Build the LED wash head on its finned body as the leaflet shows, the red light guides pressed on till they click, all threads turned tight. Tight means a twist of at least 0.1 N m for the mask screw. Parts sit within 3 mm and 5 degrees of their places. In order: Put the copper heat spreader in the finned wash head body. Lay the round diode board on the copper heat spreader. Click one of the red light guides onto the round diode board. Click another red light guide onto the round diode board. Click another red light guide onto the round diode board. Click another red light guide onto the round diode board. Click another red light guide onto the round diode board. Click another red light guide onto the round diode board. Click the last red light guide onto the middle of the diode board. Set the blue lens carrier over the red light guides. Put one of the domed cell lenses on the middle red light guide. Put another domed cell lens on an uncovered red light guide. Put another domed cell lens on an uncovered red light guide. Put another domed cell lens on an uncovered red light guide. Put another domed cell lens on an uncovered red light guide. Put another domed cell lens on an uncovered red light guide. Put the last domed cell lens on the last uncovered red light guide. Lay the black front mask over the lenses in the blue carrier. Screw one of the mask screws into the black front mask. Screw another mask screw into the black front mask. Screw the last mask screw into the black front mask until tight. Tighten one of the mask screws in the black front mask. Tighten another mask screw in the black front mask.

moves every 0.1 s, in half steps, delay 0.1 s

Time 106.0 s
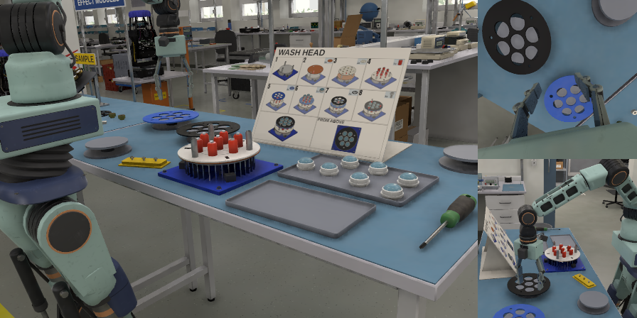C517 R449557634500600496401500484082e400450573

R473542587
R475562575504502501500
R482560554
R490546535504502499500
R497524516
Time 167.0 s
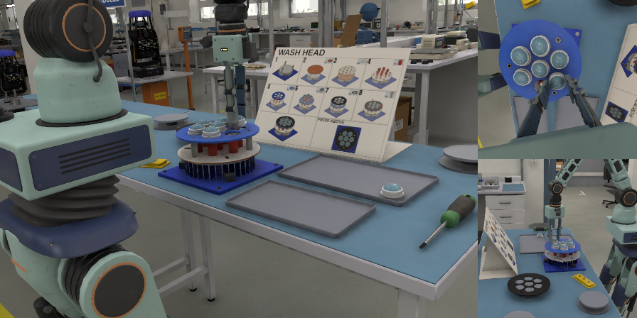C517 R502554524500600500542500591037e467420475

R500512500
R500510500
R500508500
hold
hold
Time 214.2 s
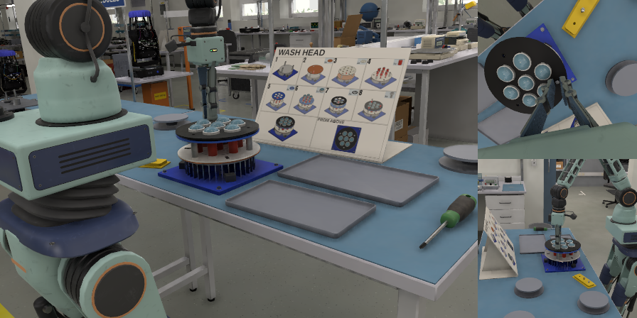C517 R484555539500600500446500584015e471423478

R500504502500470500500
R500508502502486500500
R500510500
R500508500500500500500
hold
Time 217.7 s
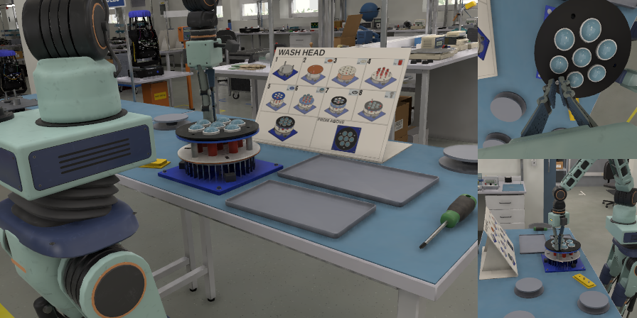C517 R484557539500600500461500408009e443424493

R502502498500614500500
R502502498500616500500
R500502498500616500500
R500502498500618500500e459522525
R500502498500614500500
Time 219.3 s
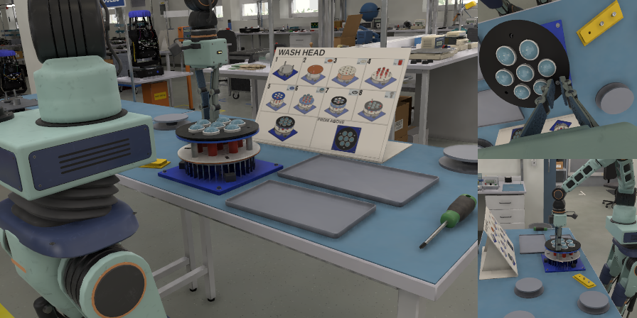C517 R484557539500600501425499566015e425432503

R500494500500492502500
R500490500500476500500
R500492500500452500500
R500496500500426500500
R502498500500402500500
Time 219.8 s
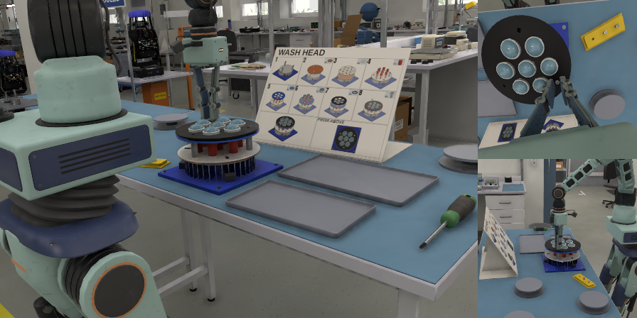C517 R484555539499600500413499550015e427431501

R500500500500390500500
R500500502500388500500
R500500500500388500500
R500500500502388500500
R500500500502388500500
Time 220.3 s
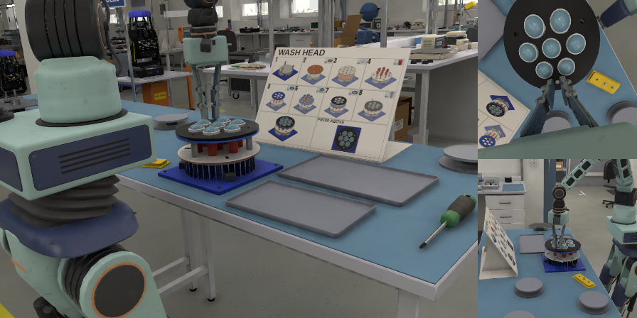C517 R484555539500600500412500453015e436426495

R500498500500388500500
R500500500500388500500e524494488
R500500500500386502500
R500500500500388500500
R500500500500388500500
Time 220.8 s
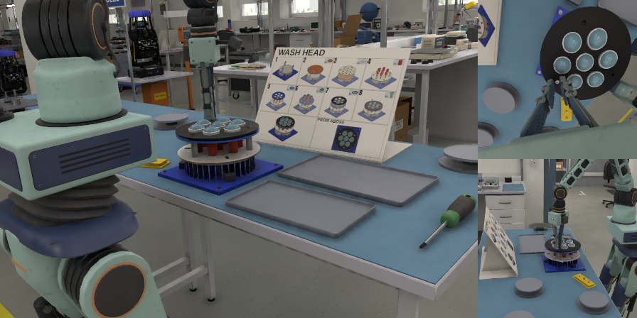C517 R484555539500600500500500400015e445423491

R498500500500388500500
R500500500500388500500
R500500500500386500500
R500500500500388500500
R500500500500386500500
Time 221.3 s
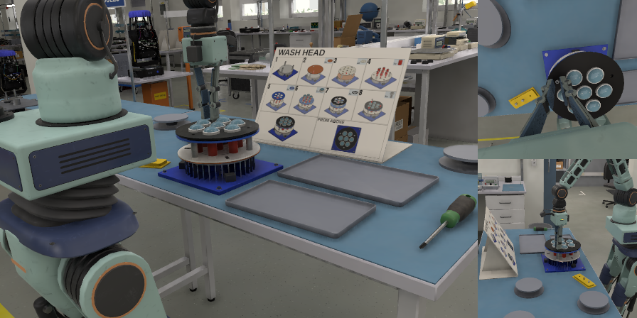C517 R484555539500600500588500452015e452422487

R500500500500388502500
R500500500500388502500
R500500500500390500500e518500491
R500500500500388500500
R500500500500386500500
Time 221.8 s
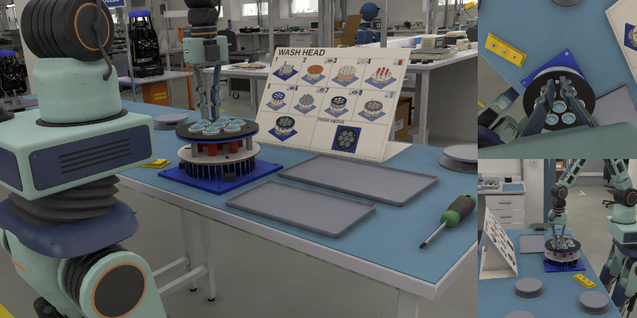C517 R484555539500600500584500554015e459422484

R502500500500388500500
R500500500502388500500
R498500500502388500500
R500500500500388500500
R500500500500396500500
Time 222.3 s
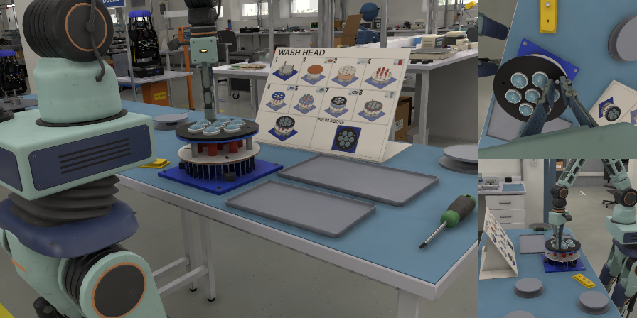C517 R484555539500600501492499600015e466422480

R500500500500414500500
R500502500500438500500
R500504502500458500500
R500506500500478500500e501502504
R500510500
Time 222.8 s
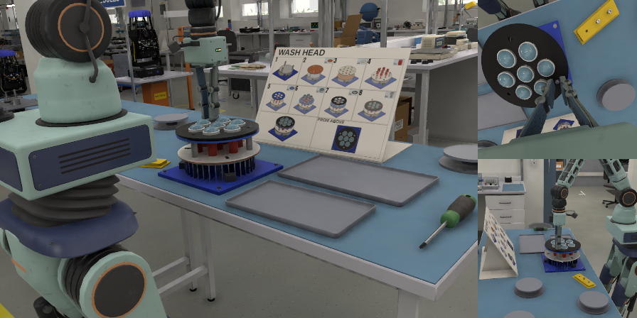C517 R484555539500600500427500569015e472424478

R498510500
hold
hold
R500502500500500500492
R500502500500500500492
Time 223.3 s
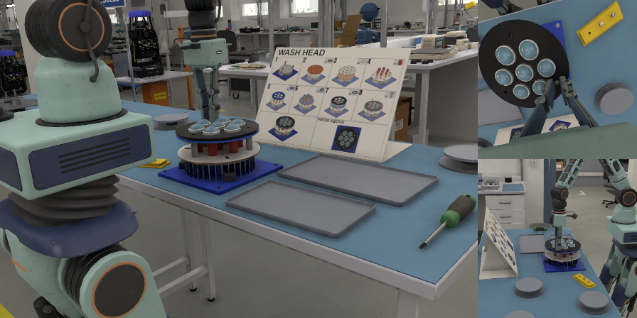C517 R484556539501600500425500566015e472424479

R500502500500502502486
hold
R498502500500500500500
hold
R498502500500516500500
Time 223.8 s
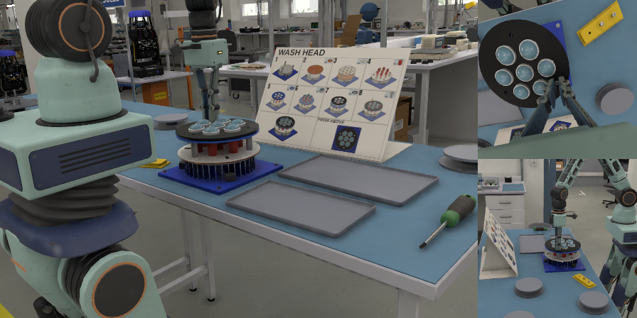C517 R485557539500600500425500566009e472424479

R498502500500546500500
R498502500500576500500
R498502500500600500500
R498502500500614500500
R498502500500614500500
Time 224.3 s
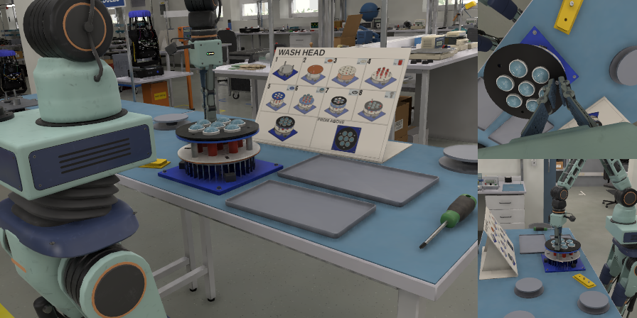C517 R485557539500600500478500598009e468423480

R498502500500618500500
R498502500500618500500
R500502500500616500500
R500502500500614500500
R500502500500616500500
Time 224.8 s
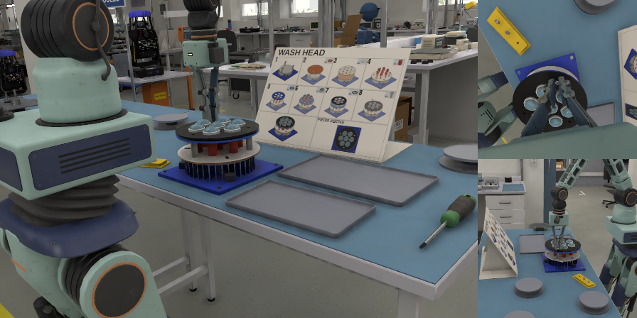C517 R484557539500600500577500563009e461422484

R500502500500616500500
R500502500500616500500
R500502500500616500500e469504517
R500502500500614500500
R500502500500616500500
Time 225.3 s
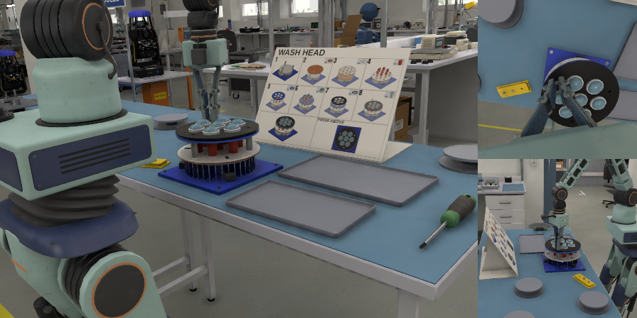C517 R484557539500600500591500459009e453423488

R500502500500616500500
R500502500500614500500
R500502500500614500500
R500502500500616500500
R500502500500618500500
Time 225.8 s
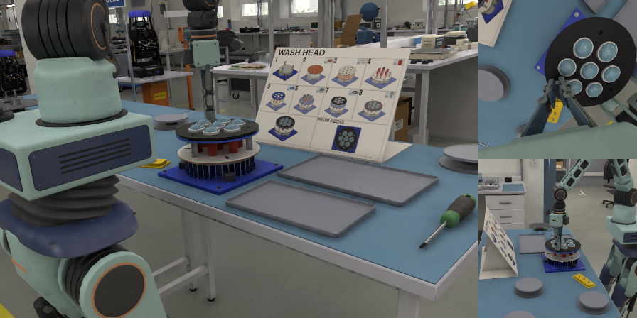C517 R484557539500600500505500400009e445424492

R500502500500616500500e464512520
R500502500500616500500
R500502498500614500500
R500502498500616500500
R500502498500614500500
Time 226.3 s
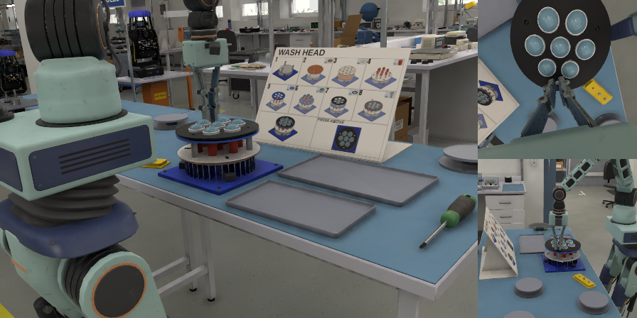C517 R484557539500600500413500451009e436427497

R500502498500614500500
R500502498498618500500
R500502498500606500500
R500502498500588500500
R500502498500562500500
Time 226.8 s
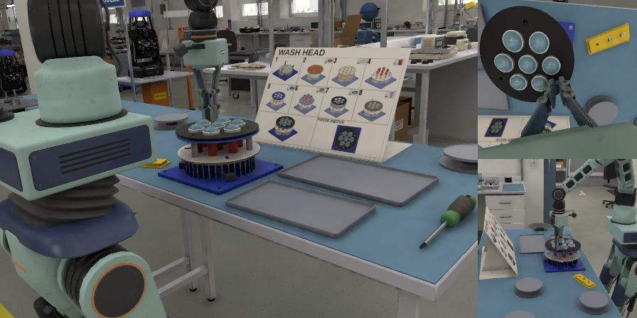C517 R484557539500600501413499550009e427432502

R500502498500526500500e486512512
R500502498500506500500
hold
hold
R500502498500498500510
